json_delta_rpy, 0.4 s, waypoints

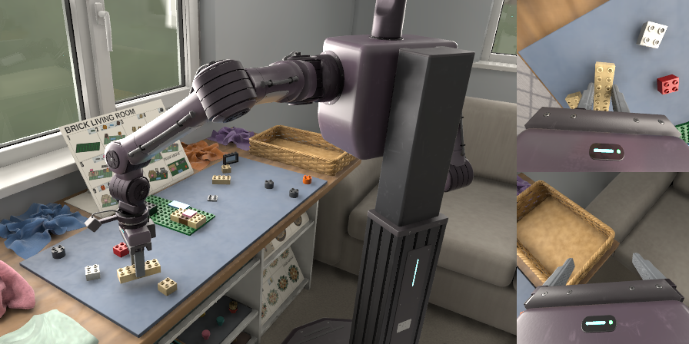R 450 -314 158, 65 -18 -74, -26 -96 1, 110. L 91 629 53, 0 0 -100, 100 4 0, 31. Base. Camera -782 768 683, 81 -42 -41, -45 -89 3

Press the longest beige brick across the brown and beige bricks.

{"right": {"position": {"x": 0.0, "y": -0.7, "z": -1.0}, "rotation": {"roll": -0.4, "pitch": 0.4, "yaw": -0.1}}, "left": {"position": {"x": 85.0, "y": -76.0, "z": 30.0}, "rotation": {"roll": 0.2, "pitch": 0.1, "yaw": -24.0}, "grip": 0.01}, "base": {"forward": -0.1, "left": 0.0, "turn_left": 0.0}}
